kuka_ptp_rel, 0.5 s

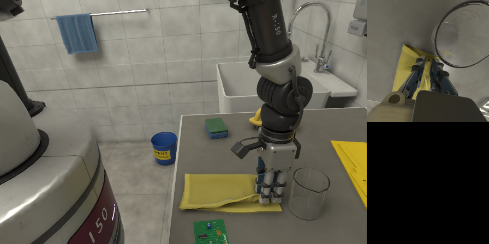R joints -20 62 96 0 22 17, 485 164 887, 0 0 -100, 6 -100 0, 20. Torso joints 216. Camera 336 -244 1323, -8 86 -50, 100 5 -8

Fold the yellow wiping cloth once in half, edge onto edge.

PTP_REL {A1 -0.61, A2 -10.61, A3 5.99, A4 0.26, A5 4.47, A6 -0.38}
GRIP(60.7)
